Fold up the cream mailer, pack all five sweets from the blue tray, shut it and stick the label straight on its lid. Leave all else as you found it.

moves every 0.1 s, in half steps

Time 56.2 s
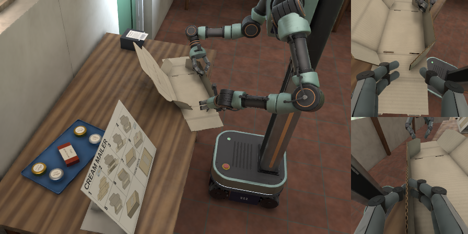C544 R551774620527550418404510474000t500492644i512505646m488507646e611724658 L554771554482574565597500526040t500529645i512471647m488472647e631698485

L482518572
L483508570
L482502568
L483500566
L482498568i500503499
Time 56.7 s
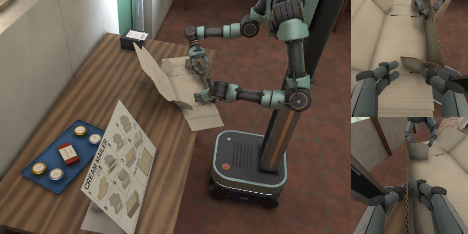C544 R551774620528550418404512474000t500492644i512505646m488506646e610724658 L549774571483574565597500526041t500529645i512471647m488472647e634717510

L483498566
L485500562
L492500541
Lt500502501
L511496465
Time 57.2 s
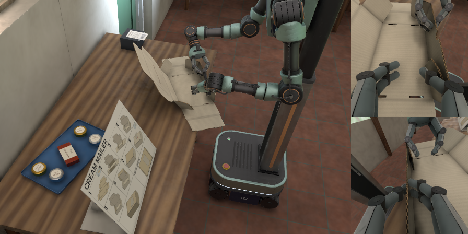C544 R551774620528550418404512474000t500491645i512504646m488506646e610724658 L546774584483574565597500526040t500529645i512472646m488472647e633723527

L525492418
L531490390t500501500
L531490385
L517504391506508505500t500500499
L497520394513516514500
